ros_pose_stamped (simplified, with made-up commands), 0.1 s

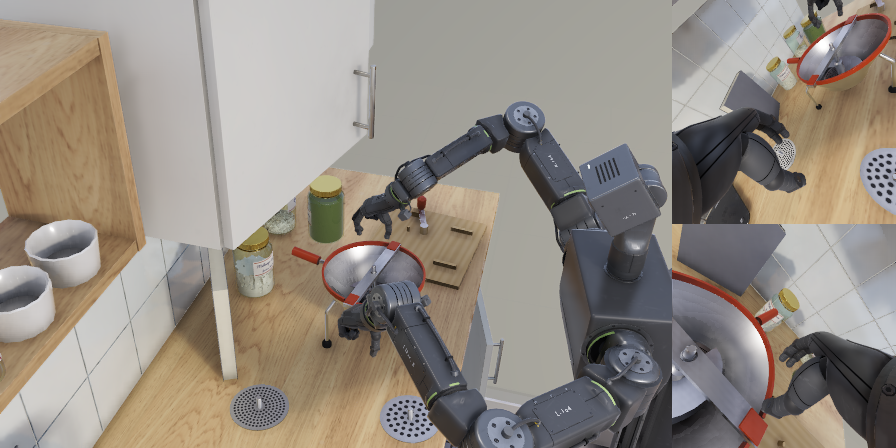R 542 -311 210, -1 -11 -99, 98 -21 2, 54, tips 12 6 104, 20 72 105, 5 72 106, -9 34 55, -18 33 50. L 533 98 242, 1 0 -100, -71 71 0, 50, tips 13 -8 105, 20 -70 105, 5 -71 105, -9 -34 56, -18 -33 50. Base. Camera 458 1158 1268, 10 -81 -58, -99 -12 0
right_pose: {position: {x: 0.5420, y: -0.3105, z: 0.2102}, orientation: {x: 0.777, y: 0.627, z: -0.037, w: 0.041}}
right_gripper: {position: 0.0538}
right_thumb: {thumb_x: 0.0122, thumb_y: 0.0057, thumb_z: 0.1045}
right_index: {index_x: 0.0196, index_y: 0.0719, index_z: 0.1054}
right_middle: {middle_x: 0.0049, middle_y: 0.0723, middle_z: 0.1055}
right_ring: {ring_x: -0.0085, ring_y: 0.0336, ring_z: 0.0554}
right_little: {little_x: -0.0176, little_y: 0.0329, little_z: 0.0498}
left_pose: {position: {x: 0.5328, y: 0.0981, z: 0.2415}, orientation: {x: -0.383, y: 0.924, z: -0.001, w: 0.002}}
left_gripper: {position: 0.0502}
left_thumb: {thumb_x: 0.0127, thumb_y: -0.0076, thumb_z: 0.1045}
left_index: {index_x: 0.0202, index_y: -0.0702, index_z: 0.1051}
left_middle: {middle_x: 0.0051, middle_y: -0.0706, middle_z: 0.1054}
left_ring: {ring_x: -0.0086, ring_y: -0.0335, ring_z: 0.0557}
left_little: {little_x: -0.0182, little_y: -0.0325, little_z: 0.0502}
base: {forward: 0.0000, left: 0.0000, turn_left: 0.000}

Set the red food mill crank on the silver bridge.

right_pose: {position: {x: 0.5293, y: -0.3773, z: 0.2015}, orientation: {x: 0.742, y: 0.666, z: -0.049, w: 0.064}}
right_gripper: {position: 0.0537}
right_thumb: {thumb_x: 0.0122, thumb_y: 0.0053, thumb_z: 0.1043}
right_index: {index_x: 0.0197, index_y: 0.0721, index_z: 0.1054}
right_middle: {middle_x: 0.0044, middle_y: 0.0726, middle_z: 0.1056}
right_ring: {ring_x: -0.0086, ring_y: 0.0336, ring_z: 0.0550}
right_little: {little_x: -0.0174, little_y: 0.0329, little_z: 0.0499}
left_pose: {position: {x: 0.5328, y: 0.0982, z: 0.2415}, orientation: {x: -0.383, y: 0.924, z: 0.000, w: 0.003}}
left_gripper: {position: 0.0499}
left_thumb: {thumb_x: 0.0128, thumb_y: -0.0073, thumb_z: 0.1045}
left_index: {index_x: 0.0201, index_y: -0.0703, index_z: 0.1049}
left_middle: {middle_x: 0.0051, middle_y: -0.0707, middle_z: 0.1053}
left_ring: {ring_x: -0.0087, ring_y: -0.0336, ring_z: 0.0556}
left_little: {little_x: -0.0178, little_y: -0.0330, little_z: 0.0498}
base: {forward: 0.0001, left: 0.0001, turn_left: 0.000}
